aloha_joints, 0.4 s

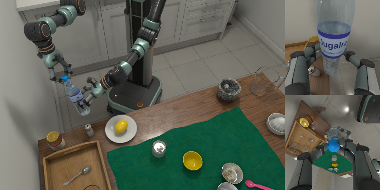R joints 63 -18 45 4 -102 -165, 673 -11 1068, 6 23 -97, -100 -1 -7, 20, tips 0 -18 145, 12 20 146, -12 19 146. L joints 19 -8 72 -132 49 -167, 670 27 921, 63 -65 -43, -76 -62 -19, 48, tips 0 33 145, 12 -32 146, -12 -32 146. Torso joints 789. Camera 1119 576 1800, -55 -25 -79, -42 91 1
[0.337, -0.132, 1.250, -2.310, 0.863, -2.911, 0.38, 0.000, 0.033, 0.145, 0.012, -0.032, 0.146, -0.012, -0.032, 0.146, 1.093, -0.311, 0.791, 0.065, -1.778, -2.877, 0.16, 0.000, -0.018, 0.145, 0.012, 0.020, 0.146, -0.012, 0.019, 0.146, 0.789]

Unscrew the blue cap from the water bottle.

[0.336, -0.132, 1.253, -2.312, 0.864, -2.911, 0.26, 0.000, 0.002, 0.134, 0.012, -0.007, 0.139, -0.012, -0.008, 0.139, 1.109, -0.306, 0.838, 0.074, -1.840, -2.872, 0.05, 0.000, 0.011, 0.129, 0.012, -0.004, 0.136, -0.012, -0.005, 0.136, 0.789]
